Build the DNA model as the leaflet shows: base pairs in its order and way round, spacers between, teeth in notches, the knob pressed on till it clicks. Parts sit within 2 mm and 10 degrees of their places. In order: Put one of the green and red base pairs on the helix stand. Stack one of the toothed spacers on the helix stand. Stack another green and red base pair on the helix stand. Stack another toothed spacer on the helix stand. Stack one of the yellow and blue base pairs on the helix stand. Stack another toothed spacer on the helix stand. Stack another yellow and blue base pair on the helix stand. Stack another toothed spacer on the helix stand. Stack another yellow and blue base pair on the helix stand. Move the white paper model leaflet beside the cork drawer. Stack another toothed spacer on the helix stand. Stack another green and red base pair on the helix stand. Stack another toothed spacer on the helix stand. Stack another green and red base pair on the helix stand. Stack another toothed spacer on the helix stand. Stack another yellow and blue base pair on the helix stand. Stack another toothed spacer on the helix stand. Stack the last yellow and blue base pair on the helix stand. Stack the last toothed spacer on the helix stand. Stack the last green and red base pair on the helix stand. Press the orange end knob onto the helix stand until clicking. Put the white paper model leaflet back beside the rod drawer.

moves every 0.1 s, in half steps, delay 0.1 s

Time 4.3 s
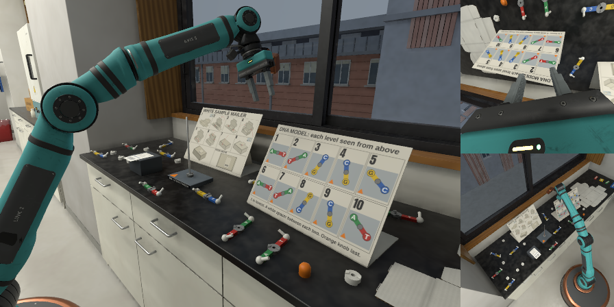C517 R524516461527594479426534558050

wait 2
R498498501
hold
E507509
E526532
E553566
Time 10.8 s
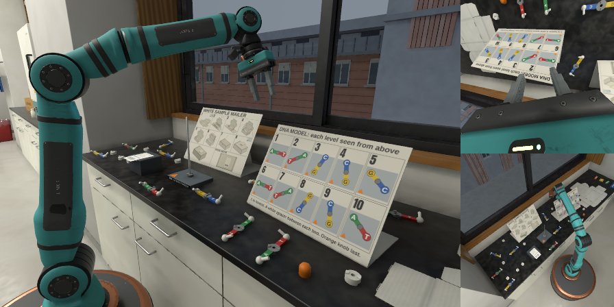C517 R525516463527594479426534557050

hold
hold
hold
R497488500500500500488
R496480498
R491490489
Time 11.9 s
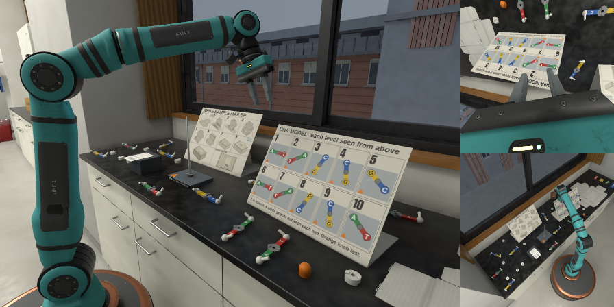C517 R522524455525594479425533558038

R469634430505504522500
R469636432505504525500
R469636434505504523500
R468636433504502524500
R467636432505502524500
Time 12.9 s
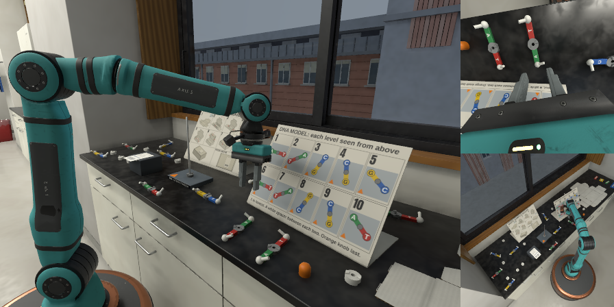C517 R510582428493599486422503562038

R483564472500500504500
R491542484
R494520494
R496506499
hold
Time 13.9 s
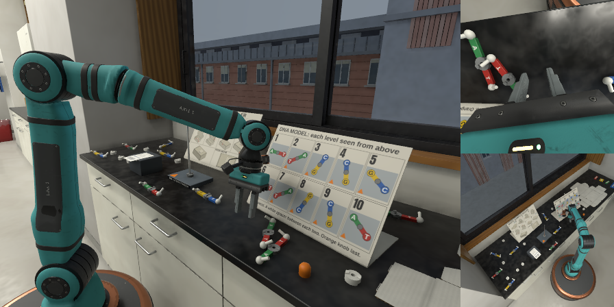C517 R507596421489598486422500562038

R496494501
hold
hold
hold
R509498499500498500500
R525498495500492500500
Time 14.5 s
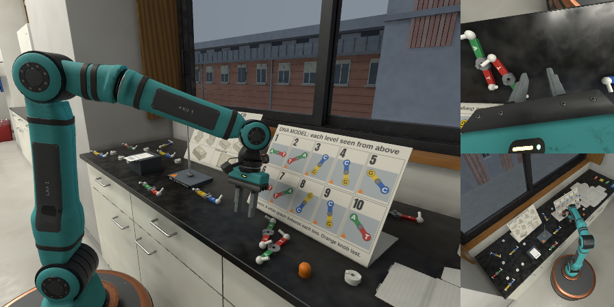C517 R507596421489598486422500562038

R550498489500478500500
R568498485500464500500
R577498484501458498500
R571500483498462499500
R554498488499474497500
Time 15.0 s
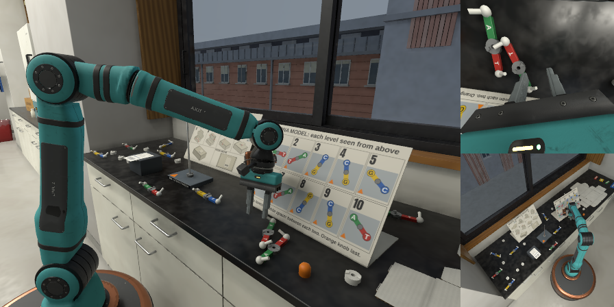C517 R520596419492599485411499545038

R535498493498486499500
R517498497
R506498499500498500500
R500496500
hold
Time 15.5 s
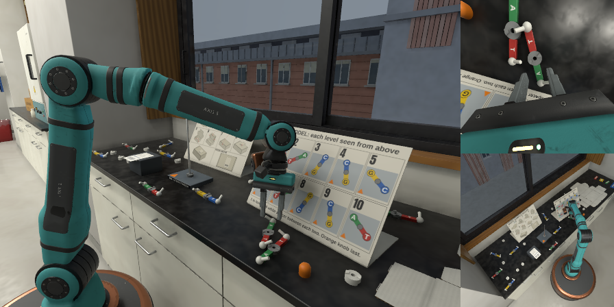C517 R526597417493598484407500536038

hold
hold
R497510500
R496524502
R496538502
R497540500
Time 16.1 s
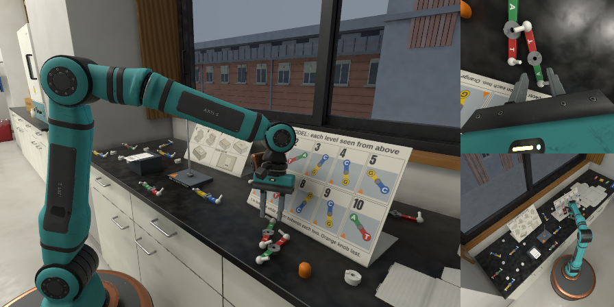C517 R526599417493598484407500536038

R496534499
R496522499500498500472
hold
R499498502
hold
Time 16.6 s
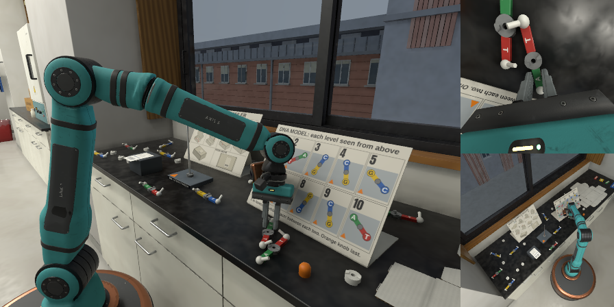C517 R526605417494598484407500535015

hold
R498498499500500500494
hold
hold
R497496500
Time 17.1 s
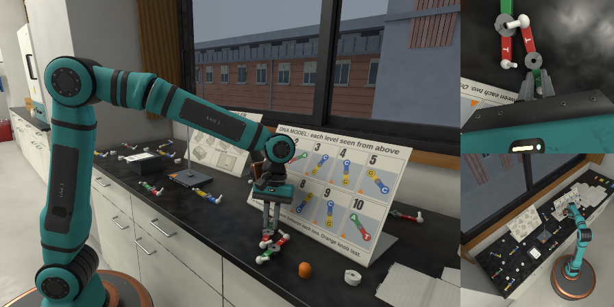C517 R526605417493598484406500535015

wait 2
R496484502
R494468508
R482442529
R470422555501498498500
R455406583500488500500
R446398601500476500500
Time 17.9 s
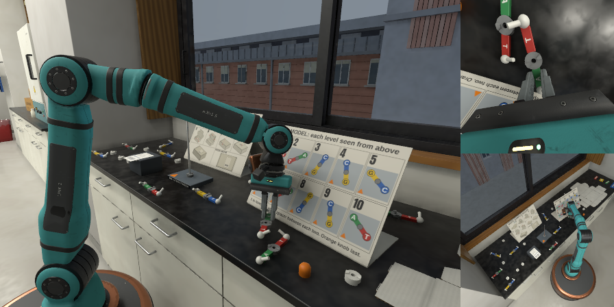C517 R524597421494598484406500535015

R439398612500462500500
R436398616500454500500
R435400617500448500500
R437402618501446501500
R437404619501444502500
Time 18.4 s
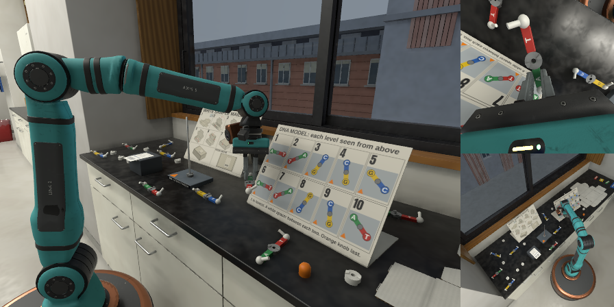C517 R510574448500598482400501505015

R436404620501444502500
R431404620501444502500
R429406620503444501500
R426410620503444501500
R424412621502444499500
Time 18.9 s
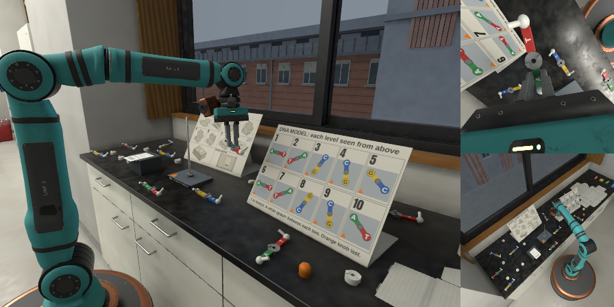C517 R498555471506598483406500467015

R420416620500446500500
R415422619500450500500
R406430618500460502500
R396440616502474502500
R386456607
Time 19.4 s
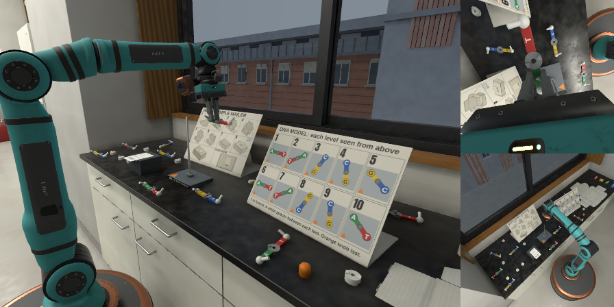C517 R480537497512598486425500434015

R384474595
R393488579
R411496563
R440504542
R465508524
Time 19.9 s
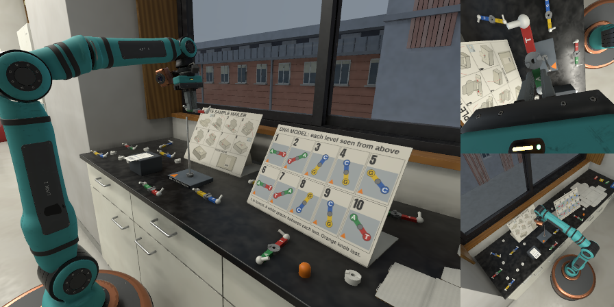C517 R457531517513598487429500430015

R484508509
hold
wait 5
R500498498
R501498496
hold
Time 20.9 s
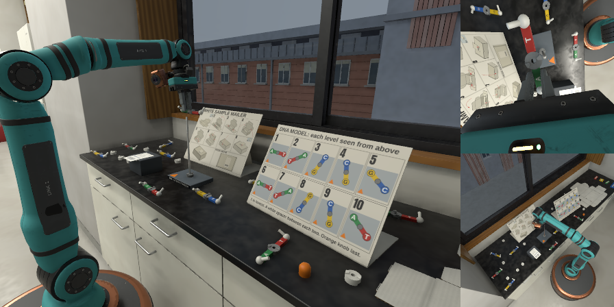C517 R452533521512598488429500430015

hold
hold
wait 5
R489500492500498500500
R480504486
R473508480
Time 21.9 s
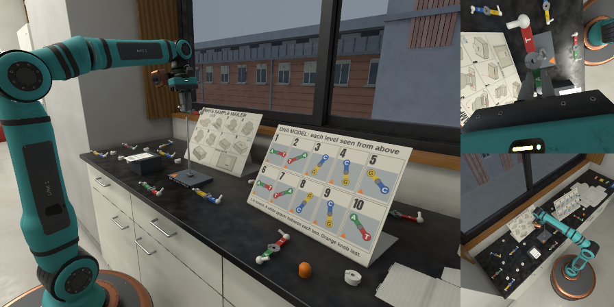C517 R452533520512598488429500430015

R475512481500498500500
R483518486
R491526492
R497544495
R500562498
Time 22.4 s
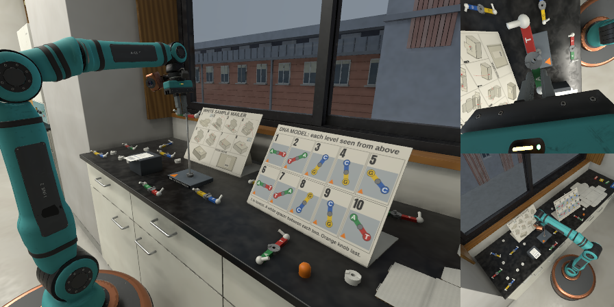C517 R448537517512598488430500429015

R500592500
R500610500
R500626498
R500628498
R500630498
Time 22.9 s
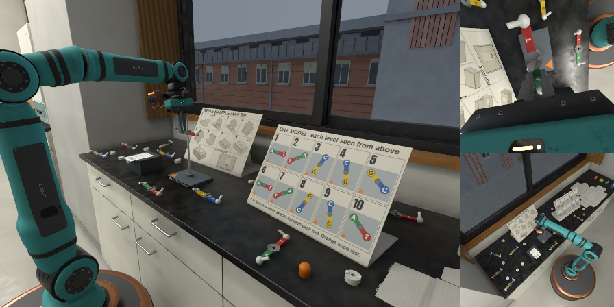C517 R448560517512598487430499429015

R500628500
R500626500
R500620500
R500602498
R500582498
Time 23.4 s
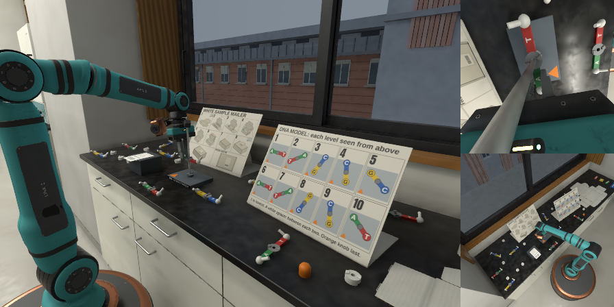C517 R448585517512598487430500429015

R500554498
R500532498
R500512500
hold
R500500498
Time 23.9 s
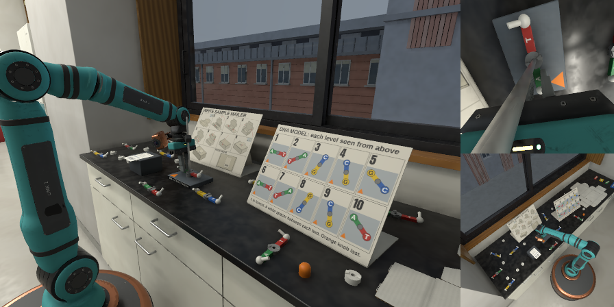C517 R448598517512598488430500429015

hold
hold
R500500498500500500517
R500498498
hold
R498492498
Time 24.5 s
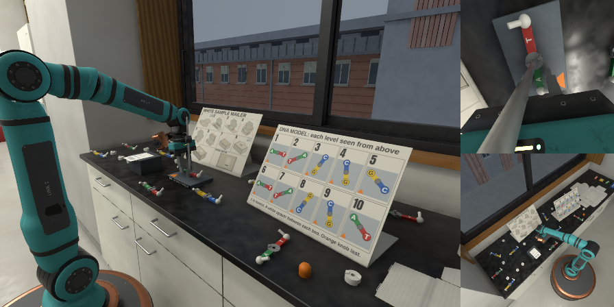C517 R448598517512598487430500429032

R498482498
R498466500
R500430500
R500396500
R500364498
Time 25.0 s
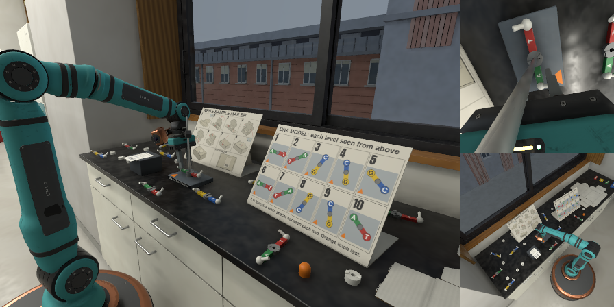C517 R448591517512598487430500429032

R498352498
R493356503
R485372513
R461398536498508498500
R437424560498520498500
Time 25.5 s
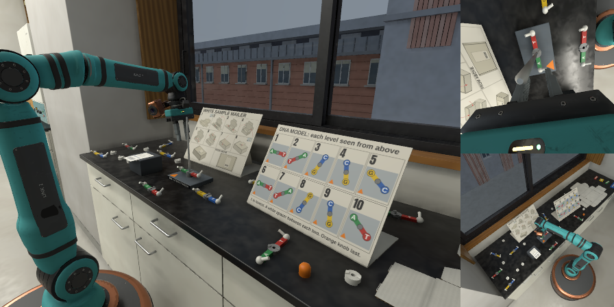C517 R446559519512598488429500430032

R411454583497542497500
R395478596494562497500
R383502598492576497500
R376516594492580496522
R370530582491582498500
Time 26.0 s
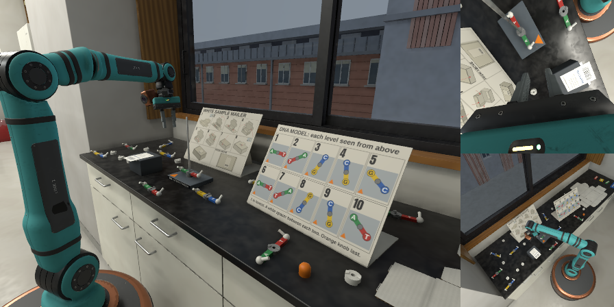C517 R427554537509598480408500461032

R368540575493582498500
R367552570494582501500
R371558568494582502500
R373564568493582504500
R377566567494584505500
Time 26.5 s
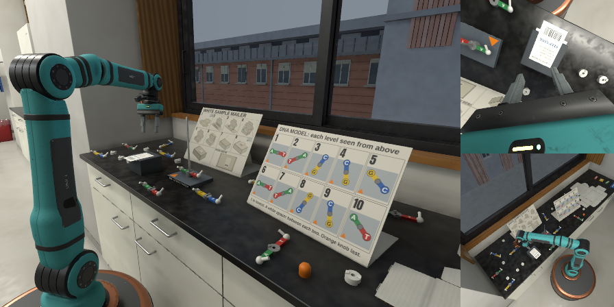C517 R399563553495596473402501521054

R379572568493584505500
R382576567493582506500
R389584563494578507500
R400590558497570508500
R423590542498552506500
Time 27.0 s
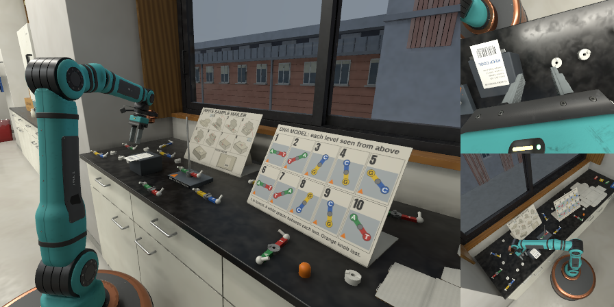C517 R374580568476594476432501573054

R447584529499534504500
R471566515
R486546507
R496522500
hold
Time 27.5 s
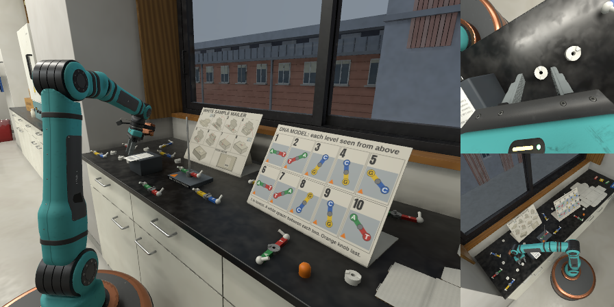C517 R364595574469593481448501585054

hold
hold
hold
R499510503502496499500
R498524507502492499500
R499540509500490500500
